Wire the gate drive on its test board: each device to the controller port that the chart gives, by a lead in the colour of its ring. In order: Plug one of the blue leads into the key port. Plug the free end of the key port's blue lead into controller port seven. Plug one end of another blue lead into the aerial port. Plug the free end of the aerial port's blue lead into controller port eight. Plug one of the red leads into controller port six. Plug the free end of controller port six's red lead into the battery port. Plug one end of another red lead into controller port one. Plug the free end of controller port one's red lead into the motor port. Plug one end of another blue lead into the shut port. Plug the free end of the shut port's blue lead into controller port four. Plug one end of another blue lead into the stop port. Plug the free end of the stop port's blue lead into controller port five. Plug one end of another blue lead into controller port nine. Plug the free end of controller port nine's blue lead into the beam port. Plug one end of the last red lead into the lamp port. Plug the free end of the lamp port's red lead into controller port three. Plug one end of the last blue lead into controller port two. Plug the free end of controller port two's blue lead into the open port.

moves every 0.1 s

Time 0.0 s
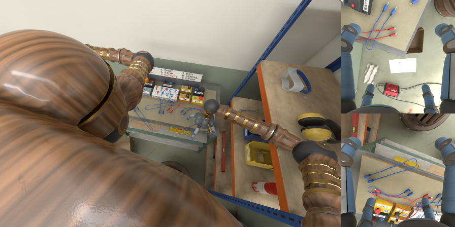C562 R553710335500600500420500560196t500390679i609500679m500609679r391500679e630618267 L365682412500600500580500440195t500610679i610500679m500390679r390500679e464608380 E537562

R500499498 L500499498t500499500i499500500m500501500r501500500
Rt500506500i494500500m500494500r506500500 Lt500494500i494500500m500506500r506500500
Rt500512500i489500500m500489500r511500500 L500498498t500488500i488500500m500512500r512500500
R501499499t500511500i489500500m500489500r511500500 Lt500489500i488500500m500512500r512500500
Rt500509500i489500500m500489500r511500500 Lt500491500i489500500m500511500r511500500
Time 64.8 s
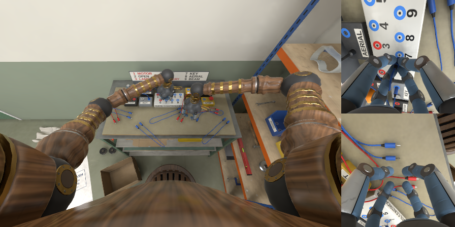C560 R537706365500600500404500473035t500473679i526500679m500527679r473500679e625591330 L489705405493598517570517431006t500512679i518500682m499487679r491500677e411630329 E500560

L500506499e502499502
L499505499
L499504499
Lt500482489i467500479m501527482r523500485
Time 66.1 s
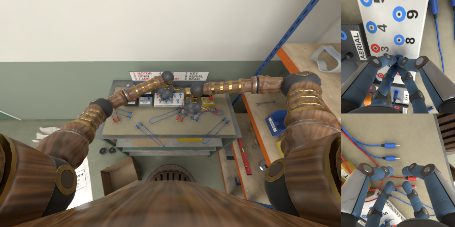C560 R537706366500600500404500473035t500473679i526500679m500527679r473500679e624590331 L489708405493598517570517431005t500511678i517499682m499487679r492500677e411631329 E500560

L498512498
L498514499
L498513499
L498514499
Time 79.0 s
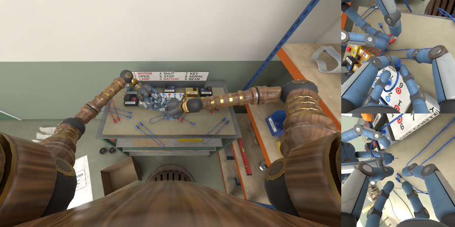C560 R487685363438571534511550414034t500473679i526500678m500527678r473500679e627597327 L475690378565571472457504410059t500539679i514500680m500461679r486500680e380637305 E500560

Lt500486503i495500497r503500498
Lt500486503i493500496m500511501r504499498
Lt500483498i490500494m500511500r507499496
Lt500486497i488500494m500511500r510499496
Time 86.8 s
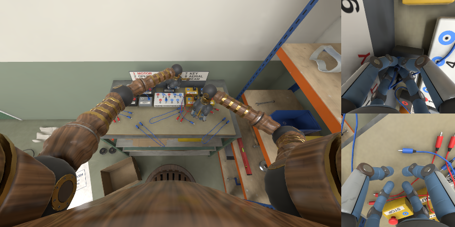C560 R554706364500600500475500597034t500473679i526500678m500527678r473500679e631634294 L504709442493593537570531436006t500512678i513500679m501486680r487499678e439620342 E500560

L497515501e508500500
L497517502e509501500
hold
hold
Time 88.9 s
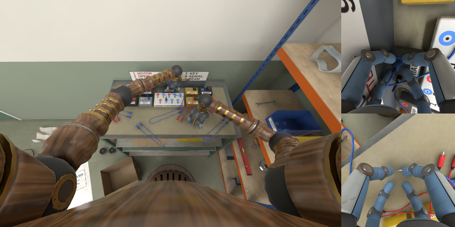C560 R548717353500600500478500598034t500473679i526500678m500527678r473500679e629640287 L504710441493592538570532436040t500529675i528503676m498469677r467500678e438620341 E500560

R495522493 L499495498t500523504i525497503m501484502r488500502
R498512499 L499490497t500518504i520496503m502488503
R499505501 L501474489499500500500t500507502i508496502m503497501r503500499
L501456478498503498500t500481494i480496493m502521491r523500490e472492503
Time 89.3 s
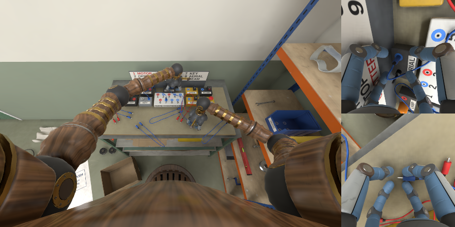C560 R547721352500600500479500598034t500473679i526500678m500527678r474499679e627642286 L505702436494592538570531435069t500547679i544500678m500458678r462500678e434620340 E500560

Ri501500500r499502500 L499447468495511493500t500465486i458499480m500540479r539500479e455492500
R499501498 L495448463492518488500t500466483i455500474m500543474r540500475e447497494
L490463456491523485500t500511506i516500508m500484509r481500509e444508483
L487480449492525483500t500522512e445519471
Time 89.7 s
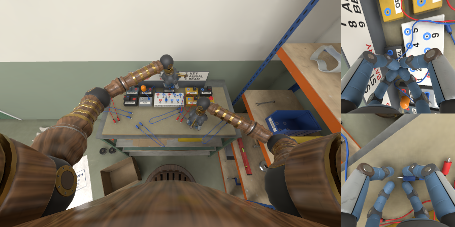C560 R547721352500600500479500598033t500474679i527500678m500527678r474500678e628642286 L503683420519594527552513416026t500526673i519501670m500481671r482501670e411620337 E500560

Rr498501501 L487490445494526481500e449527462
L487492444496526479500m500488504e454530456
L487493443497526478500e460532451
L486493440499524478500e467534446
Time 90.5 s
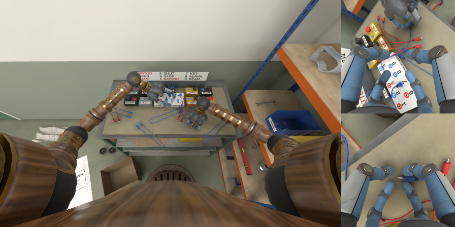C560 R548721353500600500479500598033t500474679i527500678m500527678r473501679e628642287 L496676378570571502501502400058t500538679i539500679m500461679r462500679e382644298 E500560

hold
Rr499500501
hold
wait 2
L500499498
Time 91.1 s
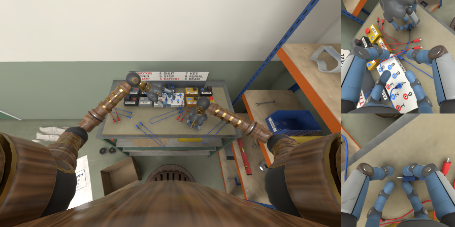C560 R548721352500600500479500598034t500473679i527500678m500527678r473500679e628642286 L496676377570571500500500400058t500538679i539500679m500461679r462500679e382645297 E500560

L500500498
hold
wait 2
Rt500504500i496500500m500496500r504500500
R500500499t500510500i491500500m500491500r510500500
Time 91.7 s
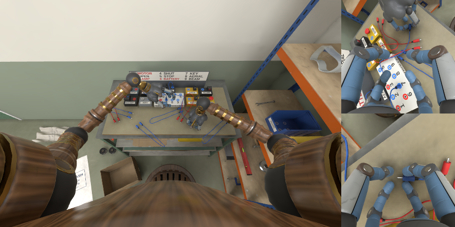C560 R548721352500600500479500598033t500474679i526500679m500526679r473500679e628642286 L496677377570571500500500400058t500538679i539500679m500461679r462500679e382645296 E500560

Rt500503499i497500499m500497499r504500499
R500500499t500506497i491500496m500491496r510500496
Rt500509495i487500493m500487493r513500493
Ri486500493m500486493r514500493
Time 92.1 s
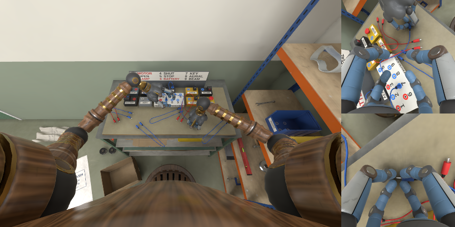C560 R547721352500600500479500598019t500481677i520499677m499520677r482500677e628642286 L496677376570571500500500400058t500538679i539500679m500461679r462500679e382645296 E500560

Ri489502495m502489495r509500496
Rr503500498
Rr502500499
R500499499
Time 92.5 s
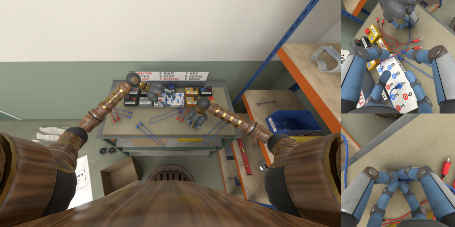C560 R548721352500600500479500598009t500488675i515496676m496516676r491500673e628642286 L496677376570571500500500400058t500538679i539500679m500461679r462500679e382645296 E500560

R500495499
R500488499501499501500
R499470500501496505500
R497453502501492511500
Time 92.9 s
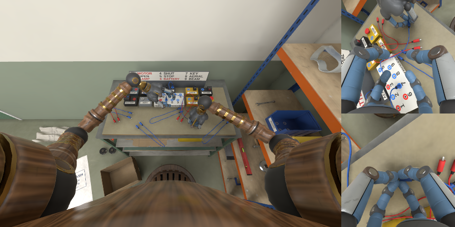C560 R547715352497600501476498597009t500488675i515496676m496516676r491500673e630640285 L496677376570571500500500400058t500538679i539500679m500461679r462500679e382645296 E500560

R488448510502485520500
R478453519504480527500
R466468529507478531500
R458483536509479533500
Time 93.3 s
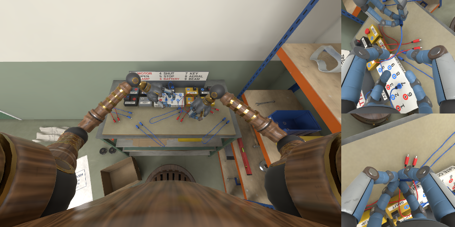C560 R537696361462592501455481587009t500488675i515496676m496516676r491500673e634638283 L496677377570571500500500400058t500538679i539500679m500461679r462500679e382645297 E500560

R455494537510482530500m504491495
R458499534511486525500i492505495
R468500525508492517500
R480500515505497509500
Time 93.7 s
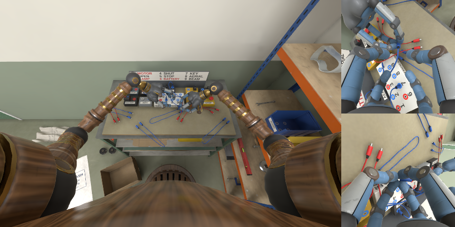C560 R519694374432573499449453572008t500488675i515497676m496516676r491500673e624645287 L496677376570571500500500400058t500538679i539500679m500461679r462500679e382645296 E500560

R490499506503499504500m505491495
Ri492505496e498500503
hold
hold
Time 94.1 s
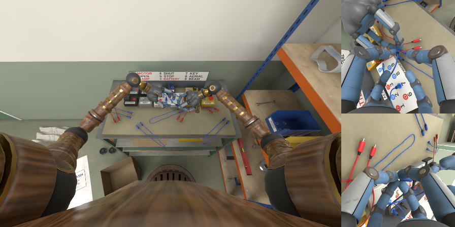C560 R517694376429571500450450571008t500488675i515497676m497516676r491500673e623645288 L496677376570571500500500400058t500538679i539500679m500461679r462500679e382645296 E500560

R500500499
hold
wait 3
L504503499
L509507499500501501500
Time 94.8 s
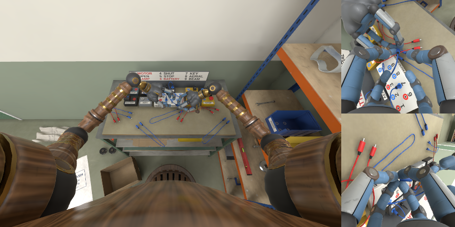C560 R517694376429571500450450571008t500488675i515497676m497516676r491500673e623645288 L497677376570571500500500400058t500538679i539500679m500461679r462500679e382645296 E500560

L518514499500501504500
L524520500500500506500
L526523499500500505500
L522522498500500503500e515501511
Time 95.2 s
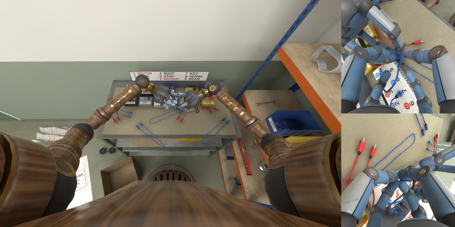C560 R517694376429571500450450571008t500488675i515497676m497516676r491500673e622645288 L506686377566576499499499400058t500538679i539500679m500461679r462500679e388645302 E500560

L514515498
Rm506491495 L505507499
L501501498501499500500
hold
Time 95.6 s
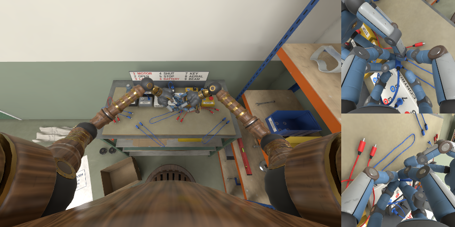C560 R517694376429571500450450571008t500488675i516496676m497516676r491500673e622645287 L510690376565576499499500400058t500538679i539500679m500461679r462500679e391646303 E500560

L499499499
Ri492506495
Li489500501r511500501
hold
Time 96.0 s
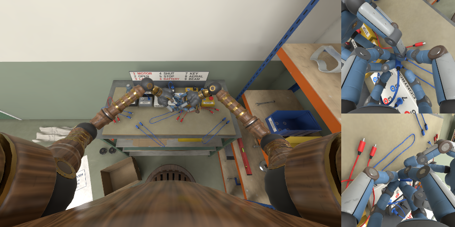C560 R517694376429571500450450571008t500488674i516497676m497516676r491500673e622645288 L510690376565576500500500400058t500538679i534500680m500461679r466500680e391646303 E500560

Li489500501r511500501
Li489500500r511500500
Li489500500r511500500
Li489500500r511500500
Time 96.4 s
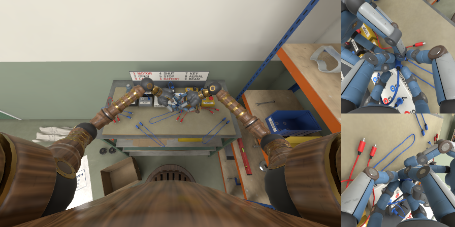C560 R517694376429571500450450571008t500488674i516497676m497516676r491500673e622645288 L510690376565576500500500400058t500538679i521500681m500461679r479500681e391646303 E500560

Li489500498r511500498
hold
hold
Li493500497r505500498
Ri492506496 Li490500496r507500497
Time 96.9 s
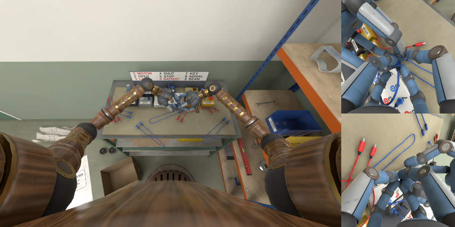C560 R517694376429571500450450571008t500488674i516497676m497516676r491500673e622645288 L510690376565576500500500400058t500538679i515500680m500461679r485500680e391646303 E500560

Li487500494r509500496
Li485500492r511500494
Ri494504497m504493496 Li484500491r513500493
Rt500501500i498501499m501498499r501500500 Li483500489r515500491
Rt500499500i501500500m500501500r499500500
Rt500498500i501500500m500501500r498500500
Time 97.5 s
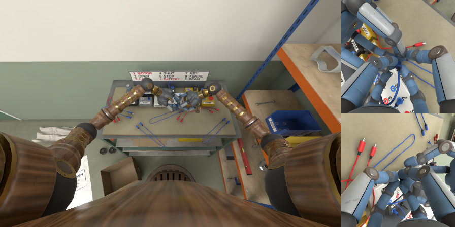C560 R517694376429571500450450571010t500488675i517496676m496517676r491500673e622645288 L510690376565576500500500400058t500538679i514500679m500461679r486500680e391646303 E500560

Rt500497500i502500500m500502500r497500500
Rt500497500i502500499r497500500
Rt500494501i506501500m501505500r493500501
Rt500492503i507502502m502507502r490500504 Li498500499r504500498
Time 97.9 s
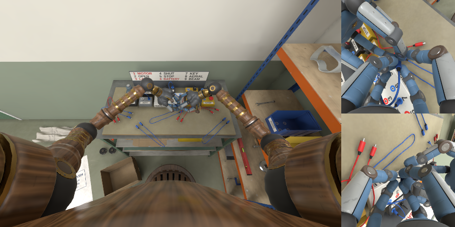C560 R517694376429571500450450571016t500483675i519497676m496519676r487500673e622645288 L510690376565576500500500400058t500538679i513500679m500461679r485500680e391646303 E500560

Rt500492503i507503503m503506502r489500505 Li497500499r506500497
Rt500494503i506503503m502504502r491500504 Li496500499r508500497
Rt500496502i506503503m502503501 Li493500497r511500495
R500500499i506502503r496500502 Li490500496r512500495
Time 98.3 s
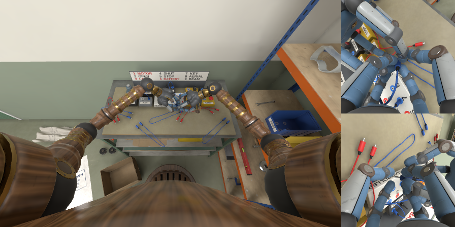C560 R517694376429571500450450571031t500475679i524500678m499525678r476500678e622645288 L510690376565576500500500400058t500539679i516500681m500461679r486500680e391646303 E500560

R502500499i506501502r498500501 Li487500493r513500493
R508497498t500499500
R514494499i505500501
R517489506i501499500 Li496500498r501500499
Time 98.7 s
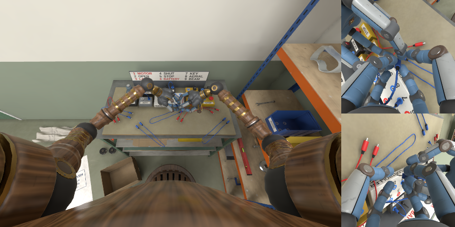C560 R520693376429571500450450571034t500474679i530501680m500527679r474500679e624645286 L510690376565576500500500400058t500539679i515500681m500461679r487500680e391646303 E500560

R516484513i498499499 Li493500496r501500498
R514482516i496499499 Li490500494r502500497
R512484515 Li489500493r506500495
R507490508e504490510 Li488500492r509500494
